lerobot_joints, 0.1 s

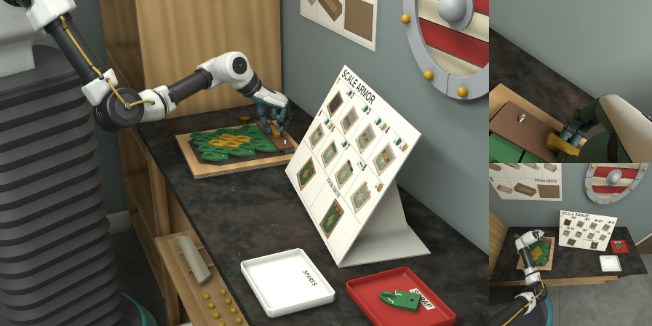R joints 9 26 90 6 -65 33, 492 -442 49, 4 -1 -100, 87 -50 4, 11, tips 14 34 124, 24 59 126, 6 60 125, -10 43 56, -22 41 51. Torso joints 456. Base. Camera -675 -1574 748, 61 66 -44, 72 -69 -4
{"j1.pos": 8.9, "j2.pos": 26.0, "j3.pos": 90.2, "j4.pos": 5.8, "j5.pos": -64.9, "j6.pos": 32.9, "grip.pos": 12, "thumb_x.pos": 14.5, "thumb_y.pos": 33.5, "thumb_z.pos": 124.2, "index_x.pos": 23.8, "index_y.pos": 59.1, "index_z.pos": 125.5, "middle_x.pos": 5.9, "middle_y.pos": 60.1, "middle_z.pos": 125.3, "ring_x.pos": -10.0, "ring_y.pos": 43.2, "ring_z.pos": 55.6, "little_x.pos": -21.8, "little_y.pos": 41.3, "little_z.pos": 50.7, "t1.pos": 456.1, "forward.pos": 0.0, "left.pos": 0.0, "turn_left.pos": 0.0}

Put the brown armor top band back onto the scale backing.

{"j1.pos": 8.8, "j2.pos": 26.0, "j3.pos": 90.2, "j4.pos": 5.8, "j5.pos": -64.8, "j6.pos": 32.9, "grip.pos": 13, "thumb_x.pos": 14.5, "thumb_y.pos": 31.5, "thumb_z.pos": 124.2, "index_x.pos": 23.8, "index_y.pos": 61.7, "index_z.pos": 125.6, "middle_x.pos": 5.9, "middle_y.pos": 62.2, "middle_z.pos": 125.3, "ring_x.pos": -10.3, "ring_y.pos": 42.6, "ring_z.pos": 55.7, "little_x.pos": -21.3, "little_y.pos": 41.3, "little_z.pos": 50.7, "t1.pos": 456.1, "forward.pos": -0.1, "left.pos": -0.1, "turn_left.pos": 0.0}
